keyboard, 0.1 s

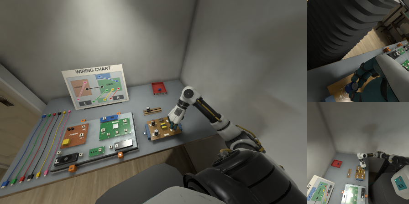R 138 559 331, -1 100 1, -64 0 -77, 13, tips 15 31 125, 24 61 125, 6 57 125, -10 43 56, -22 42 51. Base. Head -25 45. Camera 636, 0 72 69, 100 0 0

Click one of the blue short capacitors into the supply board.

> w1 x13
